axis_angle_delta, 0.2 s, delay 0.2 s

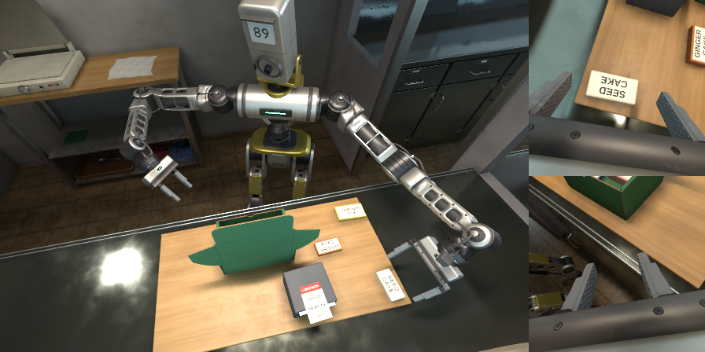R 405 -285 1040, 25 70 -67, 94 -34 0, 52. L 572 424 999, 27 -59 -76, -91 -42 0, 110. Base. Camera 848 100 1731, -62 -13 -78, -16 99 -4

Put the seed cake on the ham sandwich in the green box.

right position: 0.0 0.0 0.0; rotation: -0.79 0.10 -0.61 0.1
left position: 0.4 -0.8 -2.8; rotation: 0.22 -0.06 0.97 0.1
base: 0.0 0.0 0.0
